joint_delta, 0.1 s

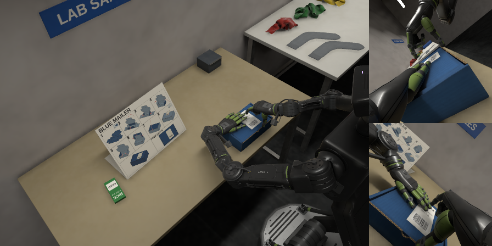R joints 48 25 -65 117 7 -84 62, 496 -21 959, 32 7 -95, 93 16 32, 65, tips 16 -13 121, 15 91 125, 7 43 74, -10 40 66, -22 38 59. L joints 59 27 -69 55 127 -60 -87, 551 67 870, 2 -41 -91, -3 91 -41, 30, tips 56 -104 75, 27 -143 97, 5 -154 101, -17 -145 97, -40 -123 85. Torso joints 456. Base. Camera -123 899 2186, 52 -40 -76, -66 -74 -7

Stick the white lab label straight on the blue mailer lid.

R521527527499580495469497t501507502i500501500m500500500r500500500l501500500 L508492473490471505522485t500500500i498510510m499512512r502508508l500500500 B500500500
